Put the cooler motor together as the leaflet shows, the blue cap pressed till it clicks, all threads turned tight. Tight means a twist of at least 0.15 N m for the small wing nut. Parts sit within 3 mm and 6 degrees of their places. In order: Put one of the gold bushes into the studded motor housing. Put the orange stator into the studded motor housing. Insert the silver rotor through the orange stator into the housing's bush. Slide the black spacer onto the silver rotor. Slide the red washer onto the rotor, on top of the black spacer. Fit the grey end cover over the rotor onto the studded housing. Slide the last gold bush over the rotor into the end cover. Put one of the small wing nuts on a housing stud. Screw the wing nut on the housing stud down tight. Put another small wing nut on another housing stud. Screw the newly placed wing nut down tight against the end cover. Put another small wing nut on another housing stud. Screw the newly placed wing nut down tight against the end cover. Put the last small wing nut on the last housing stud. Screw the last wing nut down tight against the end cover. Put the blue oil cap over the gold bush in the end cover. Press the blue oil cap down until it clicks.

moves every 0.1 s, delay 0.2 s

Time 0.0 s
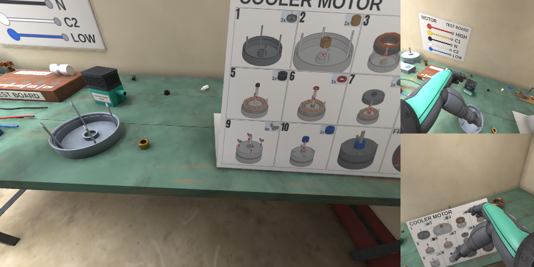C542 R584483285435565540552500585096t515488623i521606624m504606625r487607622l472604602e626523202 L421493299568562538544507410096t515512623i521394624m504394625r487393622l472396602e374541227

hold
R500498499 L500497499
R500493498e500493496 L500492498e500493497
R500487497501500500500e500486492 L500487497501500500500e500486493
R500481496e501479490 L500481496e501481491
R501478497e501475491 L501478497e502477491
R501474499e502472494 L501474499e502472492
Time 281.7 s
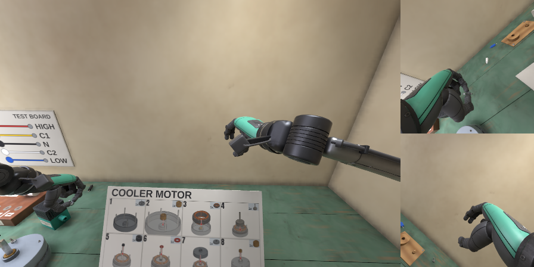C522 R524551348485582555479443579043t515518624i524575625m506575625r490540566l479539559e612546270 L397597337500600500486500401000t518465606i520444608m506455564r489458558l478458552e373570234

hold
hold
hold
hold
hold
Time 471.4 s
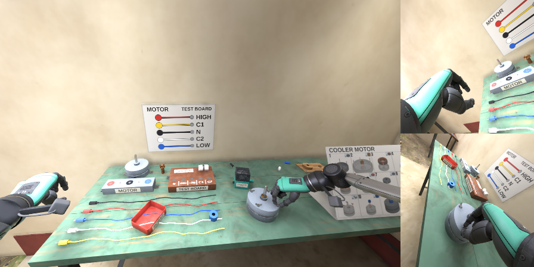C522 R579620356489599510412485545000t515535625i516558626m506544574r490540566l479539560e618550264 L394586337481582554528557423009t515471625i515437625m506456574r490460566l479461560e387592215

R501500500499512502500
R501500499497523503500
R501500499495532503500t500501500
R501500499496532503500
R501500500497529503500
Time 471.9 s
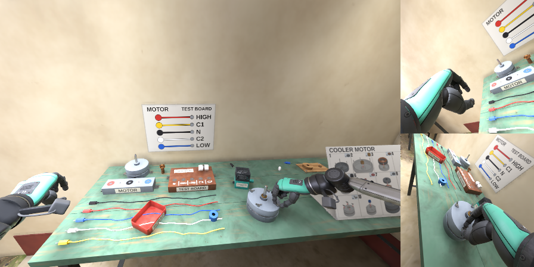C522 R579620355489599510427485566001t514535625i516559626m506544574r490540566l479539560e620549260 L394586337481582554528557423009t515471625i515437625m506456574r490460566l479461560e387592215

R501500500497527503500i500498499
R501500500497526503500
R501500500497526503500t501501499
R501500500497526503500i500497499
R501500500497528503500
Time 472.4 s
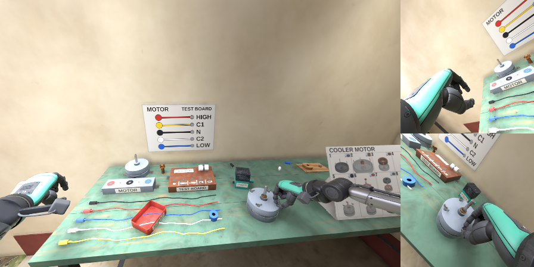C522 R579620355489599510470487594001t514535625i516559626m506544575r490540566l479539560e622547254 L394586337481582554528557423009t515471625i515437625m506456574r490460566l479461560e387592215

R501501499496534504500
R502500500495540504500t501501500
R502500500495543504500t501500501e491497521
R501500499495543505500t500500501i500496499
R501500499495543505500
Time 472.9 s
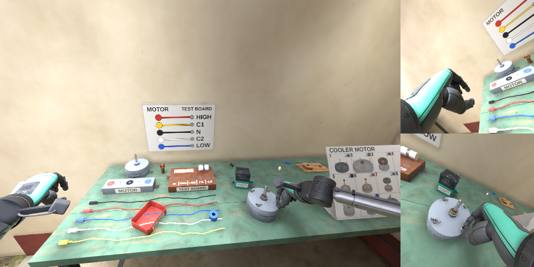C522 R579620355488599510531494595000t515536624i516559626m506544575r490540566l479539560e621548257 L394586337481582554528557423009t515471625i515437625m506456574r490460566l479461560e387592215

R501501498495543505500
R500501498494543504500e479498532
R500501498494543504500t500501499
R500501498494543505500
R499500498494543505500i499499499
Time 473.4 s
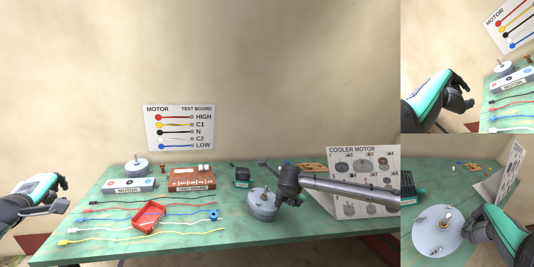C522 R579620355488599511590506544000t515535625i516557625m506544575r490540566l479539560e613546271 L394586337481582554528557423009t515471625i515437625m506456574r490460566l479461560e387592215

R499500498494541505500e477502522
R499500498495536504500i499500500
R499500498496526503500t503503499
R499500499498515502500t504505499
R499500499499507501500t504509498i501496499m500500498r500500498l500500498
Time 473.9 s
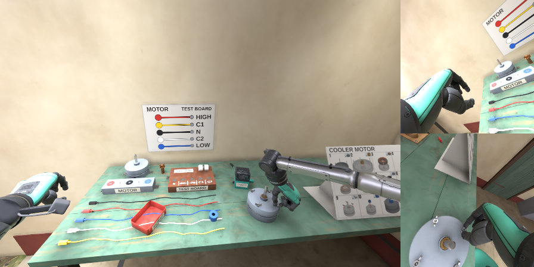C522 R579620355489599511595514472001t512534624i516556625m506544575r490540566l479539560e601548284 L394586337481582554528557423009t515471625i515437625m506456574r490460566l479461560e387592215

R500500499m500500497r500500497l501500497
Rt503507499i500497499m500500497
Rt503506499i500498499m500500497r500500497l501500497
Rt503505499i500499500m500500497r500500497
R500500500501497500500t503504499i499500500r499501498l500501499
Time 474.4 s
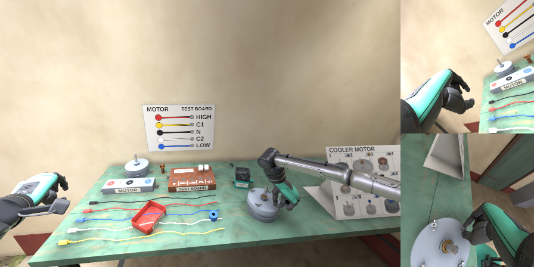C522 R579620355489599511592514463000t512535624i516556625m506544572r491540564l479539557e599549286 L394586337481582554528557423009t515471625i515437625m506456574r490460566l479461560e387592215

R500500500502490499500t503503499
R501501500502484498500i499500500m500500501r500500501l500500501
R501500500502482498500t502502500m500500502r500500502l500500502
R500500500502483498500i500501500
R500500500502484498500m500500502e508495493
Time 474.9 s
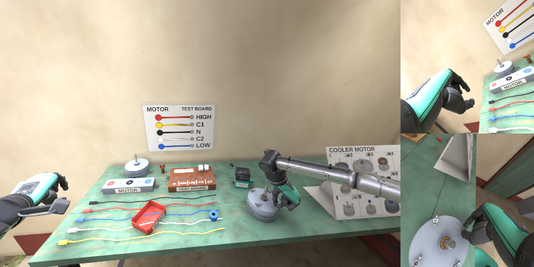C522 R579620355489599511597513479000t514535624i516557625m506544570r490541562l479540556e601549285 L394586337481582554528557423009t515471625i515437625m506456574r490460566l479461560e387592215

R501500500502488499500t500501500m500500501
R501500500501494500500t500499500m500500499
R500500500500498500500t500499500r500500499l500500499
Rt500498500i500502500
Rt500497500
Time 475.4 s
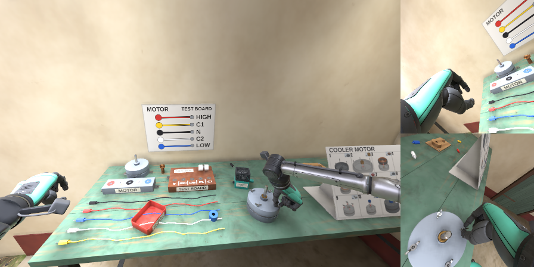C522 R579620355488599511599512501001t514535625i516557625m506544571r490541563l479540557e605547281 L394586337481582554528557423009t515471625i515437625m506456574r490460566l479461560e387592215

Rt500497500i499503500
Rt500496499i499505500m500500501r500500501l500500501
Rm500500502r500500502l500500502
Rt501498500
Rm500500502r500500502
R501498500l501500501
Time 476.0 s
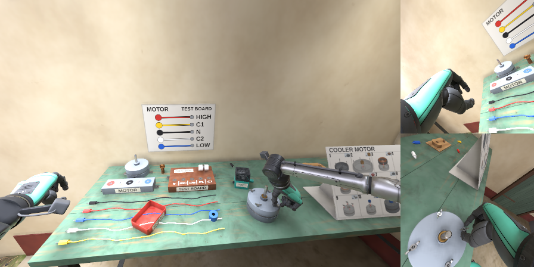C522 R579620355488599511599512501008t514530624i515562625m506544572r490541563l478540557e605547281 L394586337481582554528557423009t515471625i515437625m506456574r490460566l479461560e387592215

R501495499m500500501
R501490498
R502485496l500499501
R502483494
R502484493
